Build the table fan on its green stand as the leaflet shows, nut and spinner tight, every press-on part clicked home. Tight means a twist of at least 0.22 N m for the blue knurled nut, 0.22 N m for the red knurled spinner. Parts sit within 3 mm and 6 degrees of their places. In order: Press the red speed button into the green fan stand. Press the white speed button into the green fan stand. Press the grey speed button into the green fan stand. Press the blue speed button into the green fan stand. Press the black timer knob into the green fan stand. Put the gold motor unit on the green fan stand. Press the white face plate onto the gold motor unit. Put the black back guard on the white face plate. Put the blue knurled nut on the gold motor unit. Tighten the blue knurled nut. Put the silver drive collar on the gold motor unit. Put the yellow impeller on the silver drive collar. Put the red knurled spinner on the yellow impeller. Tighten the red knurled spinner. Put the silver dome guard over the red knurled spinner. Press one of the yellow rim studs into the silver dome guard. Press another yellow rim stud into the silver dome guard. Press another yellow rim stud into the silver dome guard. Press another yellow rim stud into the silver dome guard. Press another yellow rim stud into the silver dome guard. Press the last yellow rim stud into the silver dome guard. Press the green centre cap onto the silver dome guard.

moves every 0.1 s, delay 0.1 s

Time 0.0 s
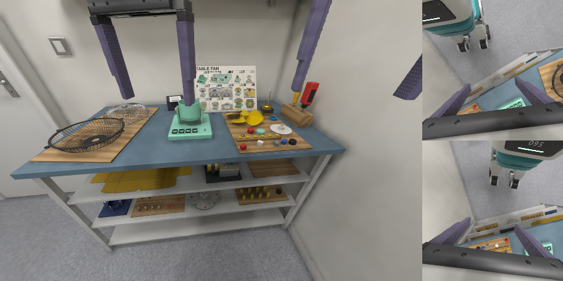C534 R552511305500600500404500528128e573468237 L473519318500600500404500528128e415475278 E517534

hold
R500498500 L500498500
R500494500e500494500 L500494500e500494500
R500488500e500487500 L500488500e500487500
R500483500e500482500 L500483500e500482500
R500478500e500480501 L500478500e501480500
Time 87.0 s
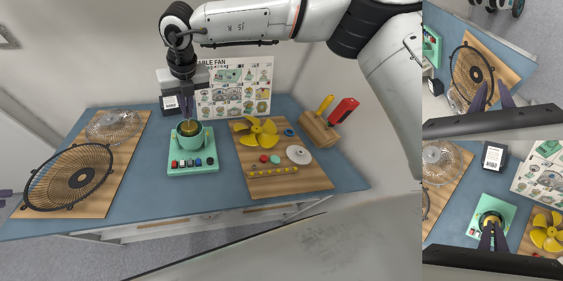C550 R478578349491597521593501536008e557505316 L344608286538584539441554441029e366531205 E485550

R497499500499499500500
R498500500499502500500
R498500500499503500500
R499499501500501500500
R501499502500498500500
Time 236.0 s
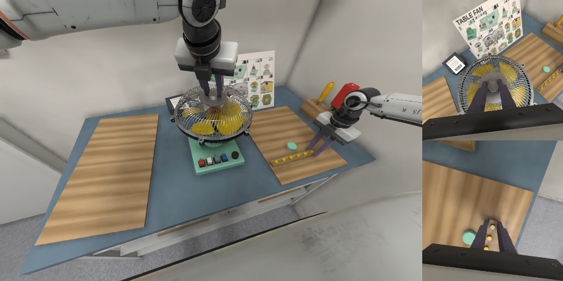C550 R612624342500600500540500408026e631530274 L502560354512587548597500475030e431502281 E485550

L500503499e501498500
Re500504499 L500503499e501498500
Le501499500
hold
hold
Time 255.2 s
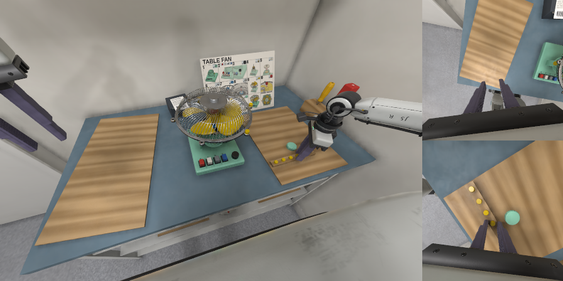C550 R595624336500600500537500593026e630532275 L414554298500600500581500559038e376503235 E485550

hold
hold
hold
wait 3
R500487500
R499472499
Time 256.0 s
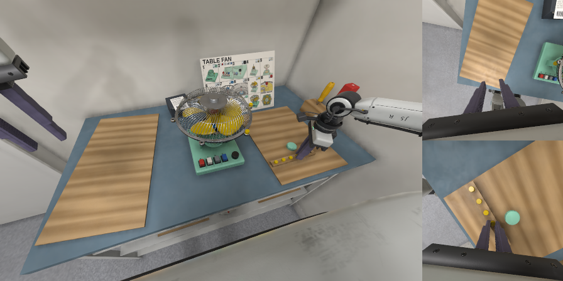C550 R595623336500600500537500593013e631532274 L414554298500600500581500559038e376503235 E485550

R492459495500503500500
R484451490499508500500
R473452483499513500500
R462458476499516500500
R455466471499519500500
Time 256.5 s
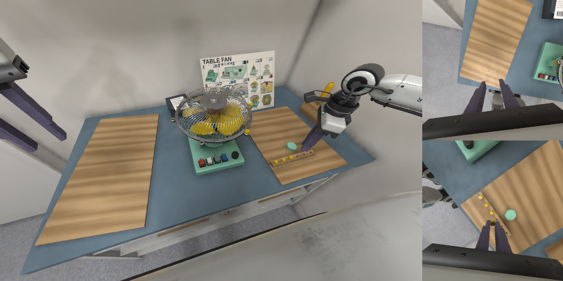C550 R586600331500600501550499587013e632531271 L414554298500600500581500559038e376503235 E485550

R452471470499521500500
R449475470499522500500
R447477472499522501500e484485529
R445477476499523501500e476479537
R443476481499524501500e469476542
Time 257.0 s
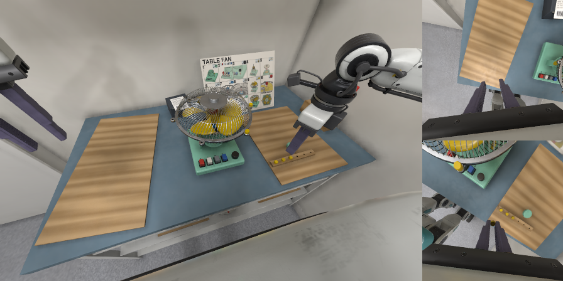C550 R561586316500600501577499564013e627526281 L414554298500600500581500559038e376503235 E485550

R442477486499524501500e459474544
R441477491499523501500e452472542
R440477497499523501500e448472537
R440477502500523501500e444473531
R440478506500522501500e443474524
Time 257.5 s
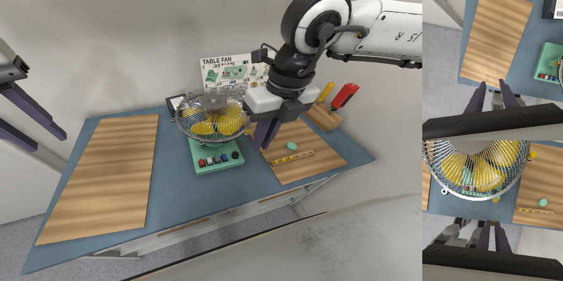C550 R530573310501600500597499524013e604511303 L414554298500600500581500559038e376502235 E485550

R440480509500522501500
R441485510500522501500
R445492509500521501500
R462503507501514501500
R480512504501507501500
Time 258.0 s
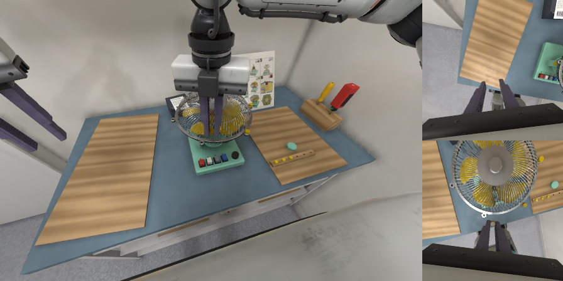C550 R496563314501600499598499480013e569500313 L414554298500600500581500559038e376502235 E485550

R493510502501503501500
R498505501500501501500
hold
hold
hold
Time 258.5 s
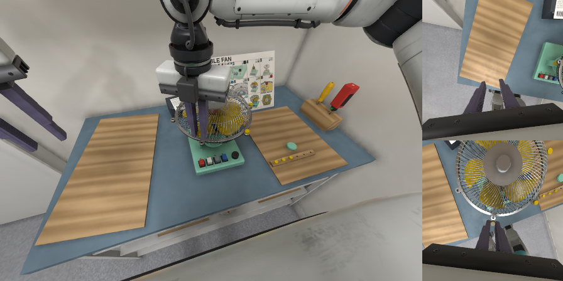C550 R492567315500600500597500475013e567501314 L414554298500600500581500559038e376503235 E485550

hold
hold
hold
R501500500
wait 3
R501510501
R501519502
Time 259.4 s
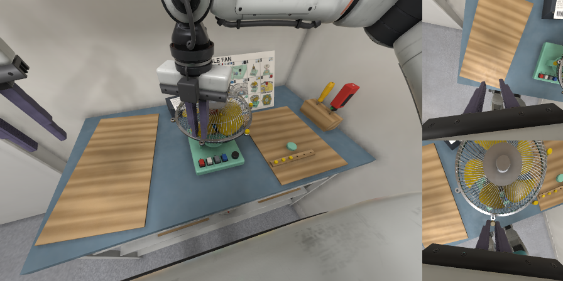C550 R492567315500600500597500476013e568502314 L414554298500600500581500559038e376503235 E485550

R501515502
R500507501
R500505500
R500506500
R500508500
